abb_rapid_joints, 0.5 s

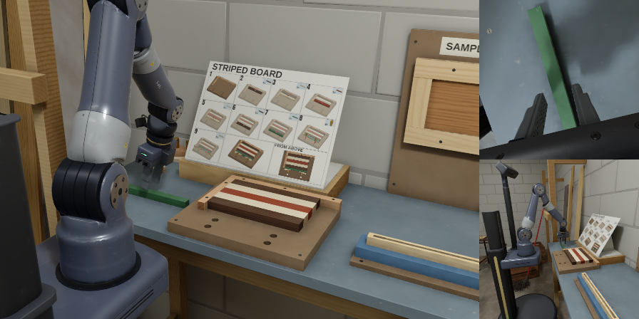R joints -12 29 109 23 40 84, 405 131 48, 0 26 -96, 100 0 1, 36. Torso joints 507. Base. Camera -556 -619 601, 83 42 -38, 46 -89 2
MoveAbsJ [-11.8,29.1,109.4,23.3,40.4,84.0], vmax, fine, tool0;
g_MoveTo 36.1;
Set_torso [507.4];
Set_base [0.0,0.0,0.0];

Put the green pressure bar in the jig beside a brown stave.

MoveAbsJ [-12.3,32.7,109.9,25.8,36.3,81.5], vmax, fine, tool0;
Set_base [0.1,0.0,0.0];
